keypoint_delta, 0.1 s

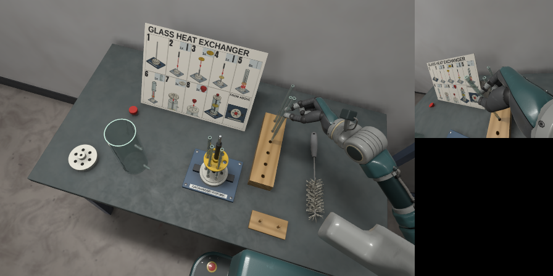R 267 673 437, -81 53 24, 29 0 96, 0, tips 15 35 124, 16 54 126, 7 44 63, -10 41 57, -22 41 52. Base. Camera 918, 4 89 46, 100 -4 0

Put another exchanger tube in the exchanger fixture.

R496471502497501490498501499t501513496i503488496m500500499r500500500l500500500 B500500500
